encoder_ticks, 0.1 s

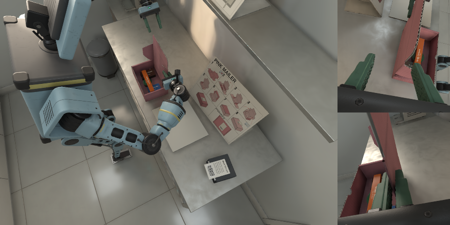R joints 63 32 -47 86 -64 58 -69, 522 -48 178, 0 96 -27, 100 -1 -3, 7. L joints 114 47 -89 83 -53 68 -58, 565 176 302, 1 -68 -73, -100 -2 0, 59. Torso joints 453. Base. Camera 235 -677 1071, 19 39 -90, 90 -44 0
2764,2413,1513,3029,1320,2708,1263,7,3347,2582,1035,2993,1450,2827,1383,59,453,0,0,2048

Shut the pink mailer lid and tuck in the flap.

2764,2414,1513,3030,1320,2707,1265,0,3382,2481,1007,2952,1392,2838,1454,59,453,0,0,2048
